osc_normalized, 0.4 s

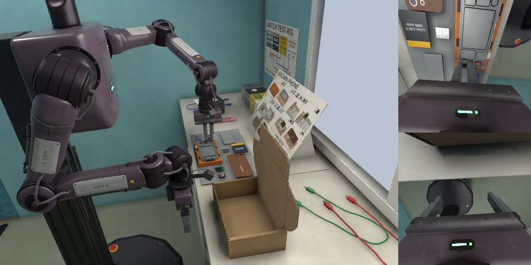R 292 -185 753, 0 0 -100, 0 -100 0, 110. L 448 182 815, 0 1 -100, -100 4 0, 12. Base. Camera 276 -855 1395, 11 88 -47, 98 -17 -8

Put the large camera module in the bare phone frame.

[-0.002, 0.000, 0.001, 0.000, 0.000, 0.000, -1.00, 0.003, -0.006, -0.050, 0.000, 0.000, 0.000, 0.83, 0.000, 0.000, 0.000]
